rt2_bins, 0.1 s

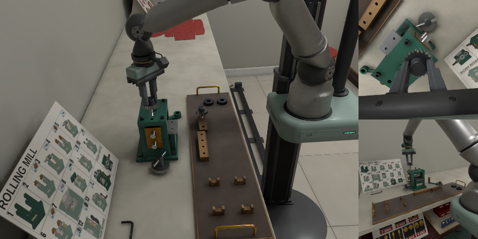R 150 -554 247, 0 0 -100, 74 -67 0, 27. Base. Camera 973 -439 718, -83 -3 -56, 1 100 -7

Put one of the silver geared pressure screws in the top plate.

0 128 128 125 128 128 128 255 128 128 128
